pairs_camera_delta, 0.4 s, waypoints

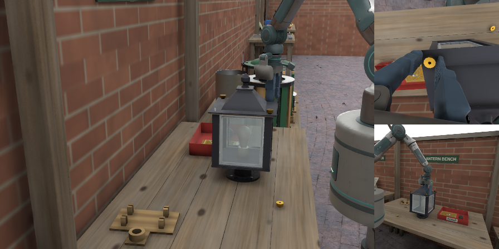R 332 -105 1647, 1 95 30, -55 25 -80, 32. Base. Camera 684, -1 -96 -29

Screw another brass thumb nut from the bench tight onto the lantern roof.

position x=+13 y=+0 z=-1 rotation rx=-0.3 ry=-53.4 rz=-16.8 | base forward=+0 left=+0 turn_left=+0.0
